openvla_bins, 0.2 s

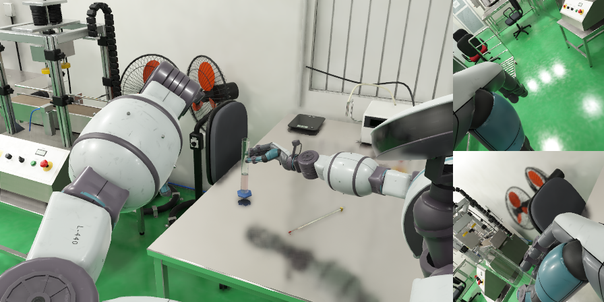R 93 22 1764, -97 18 14, 5 -43 90, 21, tips 20 33 153, 30 75 156, 6 73 154. L -192 66 951, 1 91 42, 90 18 -40, 119, tips 22 14 152, 30 -130 154, 6 -130 154. Camera 957, -1 -91 -42

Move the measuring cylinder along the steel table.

124 137 100 129 124 126 14 128 128 128 128 128 128 128 128 128 129 128 128 128 128 128 255 128 128 128 128 128 128 128 128 128
